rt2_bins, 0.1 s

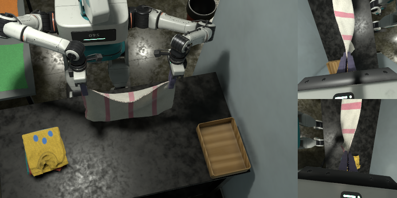R 423 -59 357, 21 6 -98, 98 -1 21, 3. L 423 320 357, 21 -6 -98, -98 -1 -21, 4. Base. Camera 1182 7 1882, -41 12 -90, 13 99 7

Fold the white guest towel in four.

0 128 128 128 128 128 128 255 128 128 128 128 128 128 244 128 128 128
